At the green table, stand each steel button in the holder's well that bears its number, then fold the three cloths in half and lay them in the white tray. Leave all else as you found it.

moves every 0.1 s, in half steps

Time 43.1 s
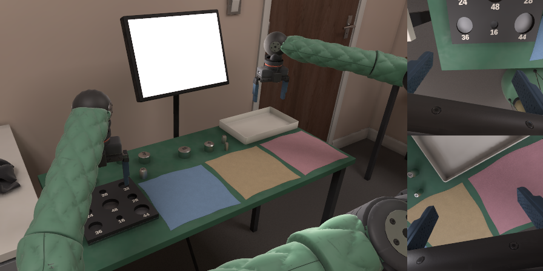C529 R568632574500600500595500531110e688591534 L440638434500600500595500531110e455616314

R504496498 L503496500
L503496500
R501498498
R501498498
L501498498
hold
L500498500500498500500
L498498499
L498500499
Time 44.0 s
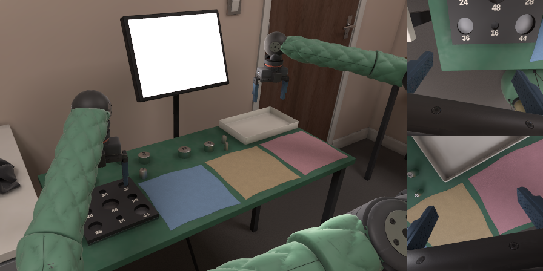C529 R568632574500600500595500531110e688591534 L439638434500600500595500532110e455616314

L500500500501498498500
L500500500e497506510
L498500499
L497500500
L497504500501498498500
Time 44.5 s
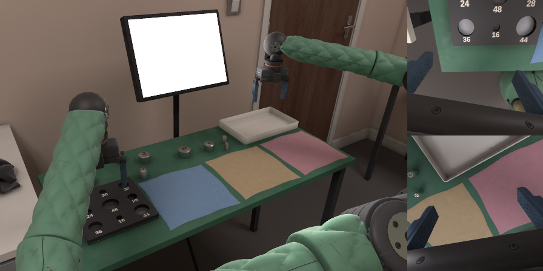C529 R568632574500600500595500531110e688590534 L438640435501600500594499533110e455618314

L497502500501496498500e496502512
L497502500e496506512
L496502502501498498500
L494504501501498498500
L494504501501498498500e496502512
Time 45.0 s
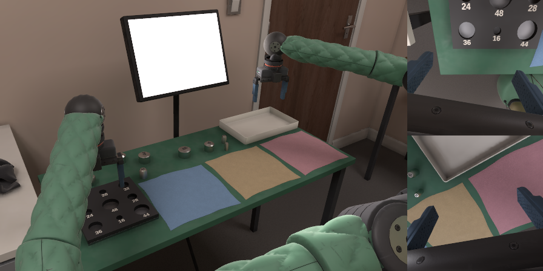C529 R568632574500600500595500531110e688590534 L436641435503600501594497535110e455620314

L496504502501498498500e496506512
L498504503501496498500e496502512
L498506503e495496514
L495506504501498498500e495496514
L495506504501498498500e496502512
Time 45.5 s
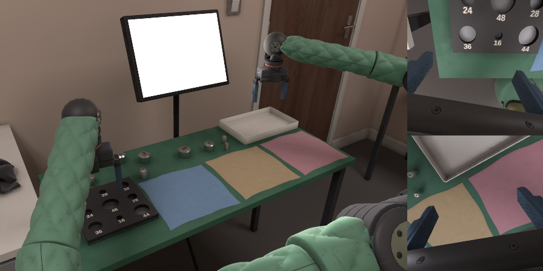C529 R568632574500600500595500531110e688591534 L434644437504600502593495538110e455623316

L495506504501496498500e495500516
L496506505e495502516
L497506508501498498500e495498514
L497506508501496498500e495498514
L495508506500496497500e494500518
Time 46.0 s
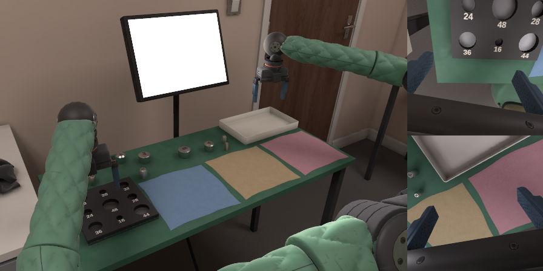C529 R568632574500600500595500531110e688591534 L433647439506600503591493540110e455626318

L494508508e494498518
L496508509501498498500e495496514
L497508510501496498500e495498514
L497508510e494498518
L497506510501498498500e493490520
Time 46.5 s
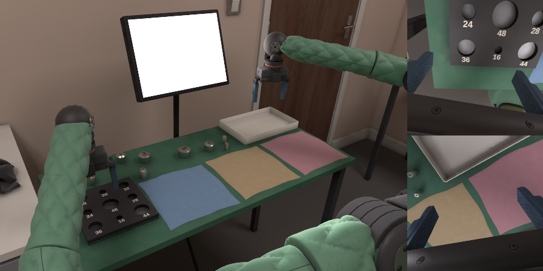C529 R568632574500600500595500531110e688591534 L431650442508600503590491543110e454630321

L497506510e494488515
L498508513501498498500e493492520
L498508513501498498500e494496518
L498508513501498498500e493490520
L499506514500498497500e493490520
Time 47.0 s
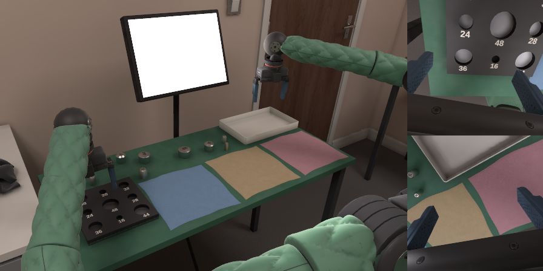C529 R568632574500600500595500531110e688591534 L429653446510599504589489545110e454632325

L499504514e492490524
L499504514501498498500e492488524
L499504514e494492518
L500504517500498500500e493494522
L500504517500498500500e492494527
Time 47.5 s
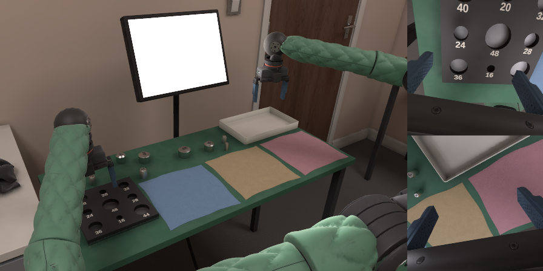C529 R568632574500600500595500531110e688591534 L428656451512599504588488546110e452633330

L501502516500498500500
L501504516
L498502516500498500500e494504531
L500502517e496508529
L500498517e496514532
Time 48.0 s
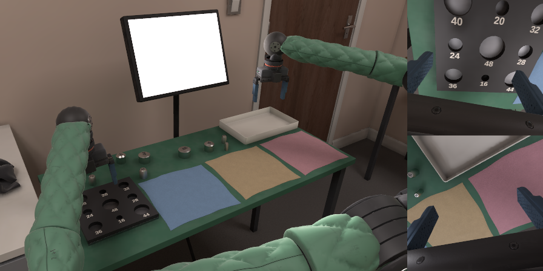C529 R568632574500600500595500531110e688591534 L427657456512599503587488548110e451629334

L500498517502498501500e498522533
L498498519e498520533
L498498519500498500500e498518533
L500496517e498518533
L500496517e498516533
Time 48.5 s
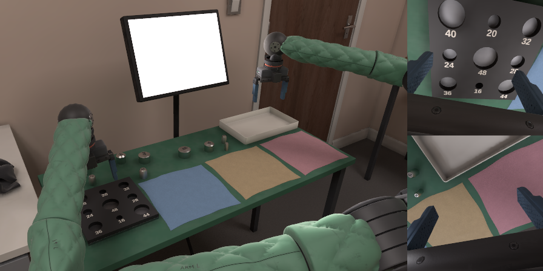C529 R568632574500600500595500531110e688591534 L426658462512599503586488549110e450629340

L500496517500498503500e498514533
L500494517e498512533
L500492517499500502500e498510533
L498492516499500502500e498510533
L495492516500498503500e498508533
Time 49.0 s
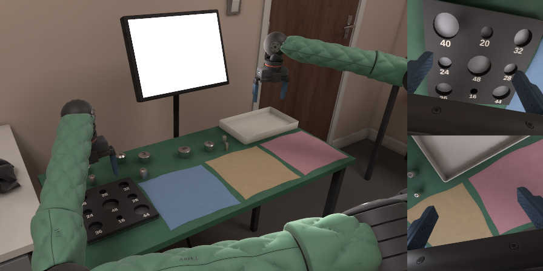C529 R568632574500600500595500531110e688591534 L425657467510599503586490550110e449628345

L496492515500498503500e496502535
L499490514e496502535
L498488513500498503500e498506533
L498490513499498504500e498504533
L498490513e498504529
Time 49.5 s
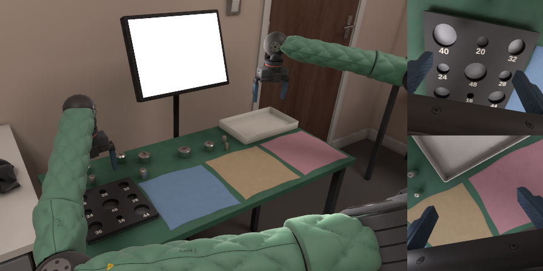C529 R568632574500600500595500531110e688590534 L424656472508600502586492551110e448625350

L498488513499498502500e498502529
L497488510499498502500e498500529
L497488510500500503500e497496530
L497488510500500503500e498496526
L496488509500498503500e498502529
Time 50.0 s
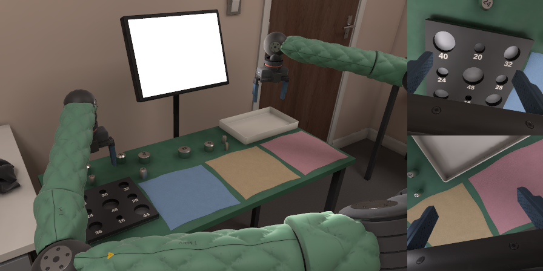C529 R568632574500600500595500531110e688591534 L422653475506600501585494552110e447622353

L497488508499498504500e498500529
L497488508e499500524
L497486508500498503500e499500524
L498488506e498496526
L496488505499498502500e499498524
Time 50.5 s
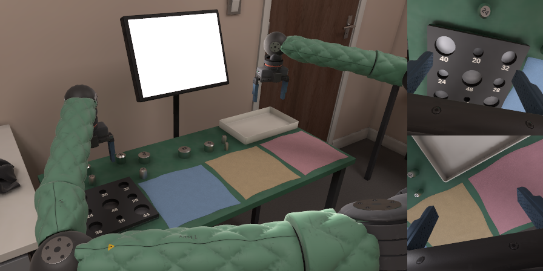C529 R568632574500600500595500531110e688590534 L421651478504600501585496553110e447620356

L496488505e499500524
L496490505500500503500e500500520
L498488503499500504500e500500520
L498488503e499498524
L498490503500498503500e499498522
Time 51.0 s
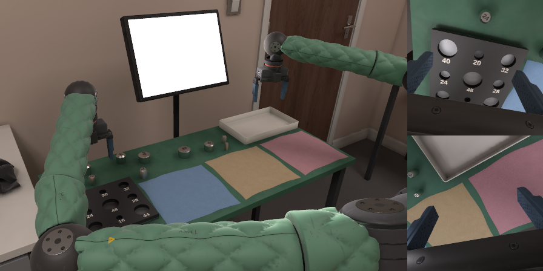C529 R568632574500600500595500531110e689590534 L419649479502600500584499554110e447618358

L499490502e500500517
L499490502e500504520
L499492502e500504520
L502492501e499498522
L502492501499498502500
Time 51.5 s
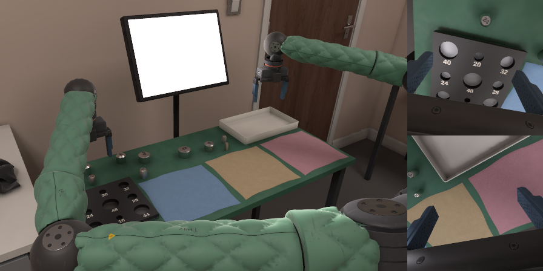C529 R568632574500600500595500531110e688591534 L418648480501600500584499554110e447616359

L500492500
hold
hold
hold
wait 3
L504492498
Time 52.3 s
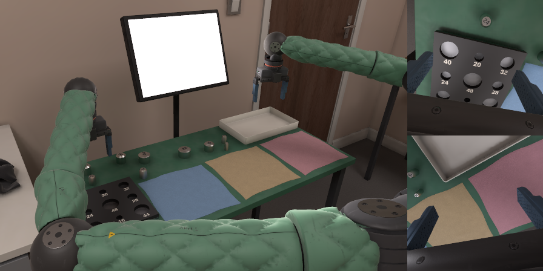C529 R568632574500600500595500531110e688591534 L418648481500600500583500555110e447616359

hold
L504492498
hold
hold
L498506506500500500491
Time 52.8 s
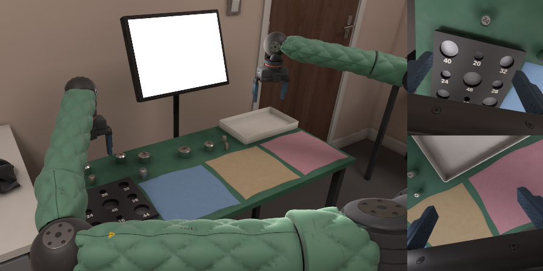C529 R568632574500600500595500531110e688591534 L418647481500600500583500555110e447616359

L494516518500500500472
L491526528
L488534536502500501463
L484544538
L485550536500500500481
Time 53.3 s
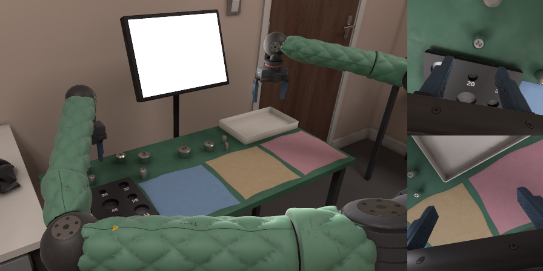C529 R568632574500600500595500531110e688591534 L414658490501600500583500555050e447619367

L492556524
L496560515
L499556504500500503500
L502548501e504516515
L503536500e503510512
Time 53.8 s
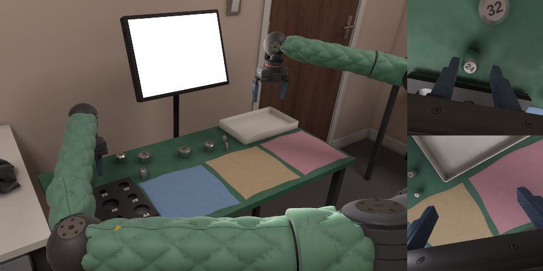C529 R568632574500600500595500531110e689590534 L413672493500600500583500555043e447624370

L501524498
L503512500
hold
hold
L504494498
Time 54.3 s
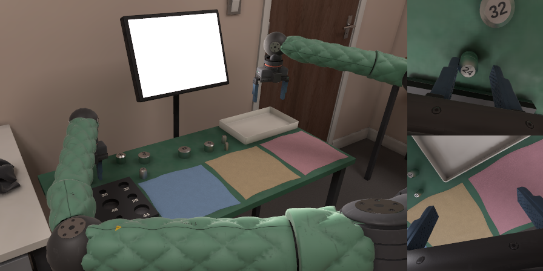C529 R568632574500600500595500531110e688591534 L413676493500600500583501555043e448624370

hold
L496494499
L490494500
L490494500
L491494498
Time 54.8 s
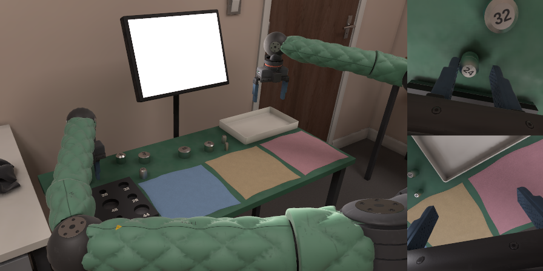C529 R568632574500600500595500531110e689590534 L411676493500600500583500555043e448625371

L494494498
hold
hold
L503496500500500500460
L503496500500500500460
L501496498500500500460
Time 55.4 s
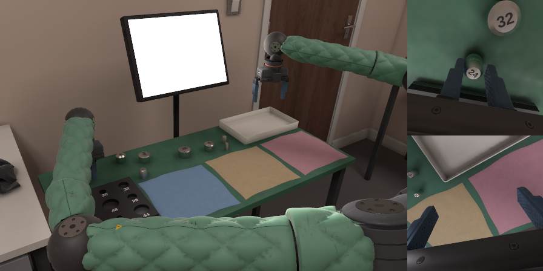C529 R568632574500600500595500531110e689590534 L410676493500600500583500555023e448625371

hold
hold
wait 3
L503484500
L503472500
L504458498
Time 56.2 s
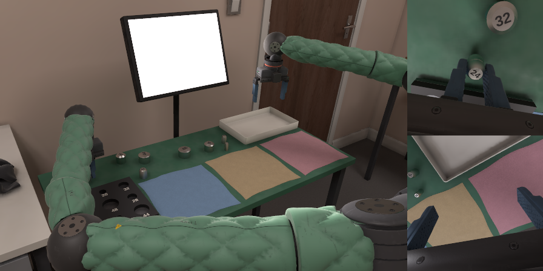C529 R568632574500600500595500531110e688590534 L410673493500600500583500555023e448624371

L503450492
L508448476
L514456455
L517470438
L520486430
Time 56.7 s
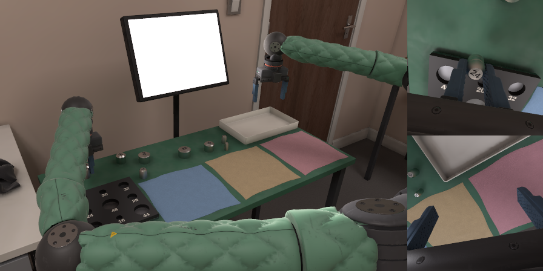C529 R568632574500600500595500531110e689590534 L413663482500600500583500555023e447620362

L521496428
L520496427
L520496427
L520496427
L519496432
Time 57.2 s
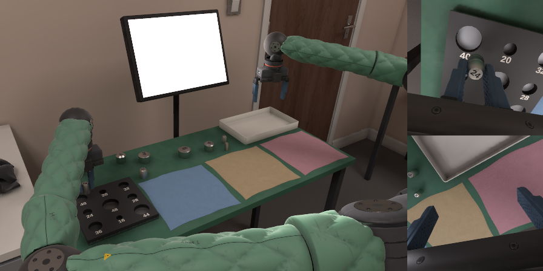C529 R568632574500600500595500531110e689591534 L418663463500600500583500555023e448614341

L518500439
L514508451
L509516464
L506518479
L504516491
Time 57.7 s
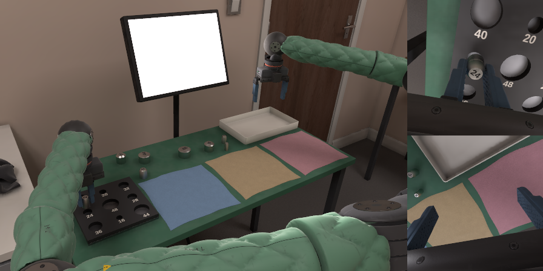C529 R568632574500600500595500531110e688591534 L420668453500600500583500555023e450609330

L504508495
hold
hold
hold
L503496500
L504500495
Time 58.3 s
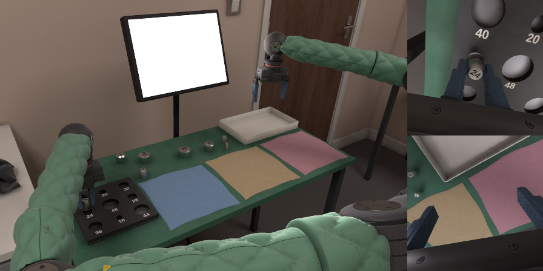C529 R568632574500600500595500531110e688591534 L421669453500600500583500555023e450609329

L505504494
L504504495
L504504498
L504504498
L501504498
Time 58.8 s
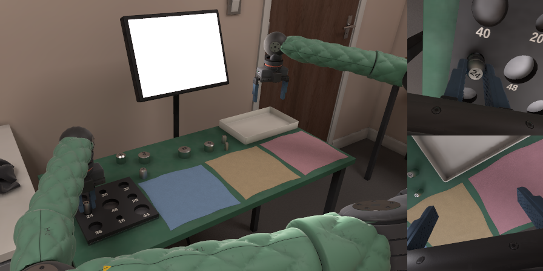C529 R568632574500600500595500531110e688591534 L421671452500600500583500555023e451609328

L501504498
L503506500
L503504500
L501502498
L502502497
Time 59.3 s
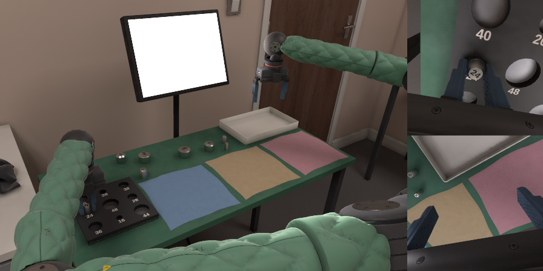C529 R568632574500600500595500531110e688591534 L421673452500600500583500555023e451609328

L502502497
L503500500
L503500500
L503502500
L501496498
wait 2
L503496500
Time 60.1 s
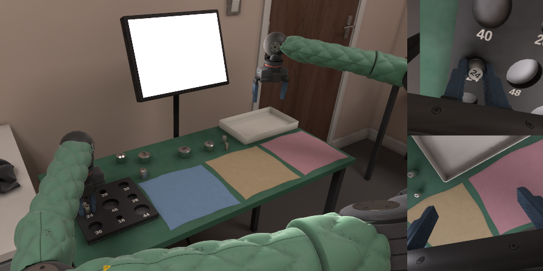C529 R568632574500600500595500531110e688591534 L421674452500600500583500555023e451609328

hold
hold
L503496500500500500513
hold
hold
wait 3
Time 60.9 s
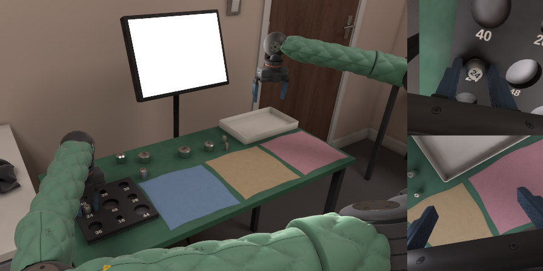C529 R568632574500600500595500531110e688591534 L421674452500600499583500555036e450609329

L501484498
L501468498
L501454498502500501500
L500446503502500501503
L496444522
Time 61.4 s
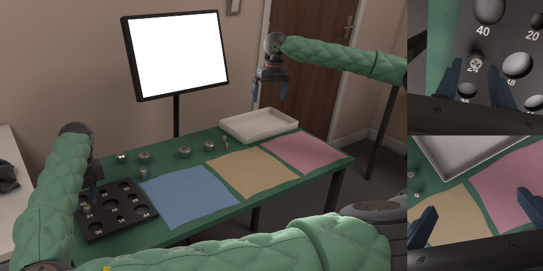C529 R568632574500600500595500531110e688591534 L421666452500600500583500555036e451608328

L490452547500500500509
L481470568
L476488582500500500506
L477494588
L476496589500502500507
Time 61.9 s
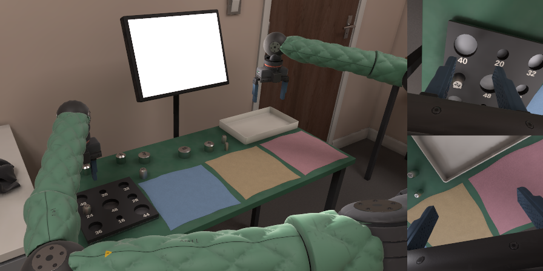C529 R568632574500600500595500531110e688591534 L416659468501600500583499555051e447617348

L475494586e499534612
L476494585500500503500e503524610
L477494588
L477496588
L478498579
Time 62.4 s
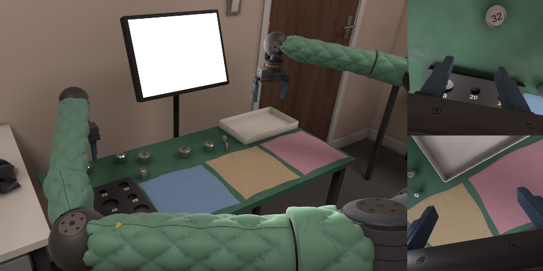C529 R568632574500600500595500531110e689590534 L408659495501600500584499555058e448623376

L481498566502500501503
L484506551
L490514537
L494518521
L498518509500500503500
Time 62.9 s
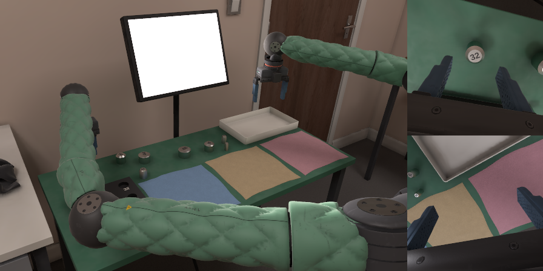C529 R568632574500600500595500531110e689590534 L404663508501600500584499555061e451626391

L500510500
hold
hold
L503502500500500500497
L503512500500500500495
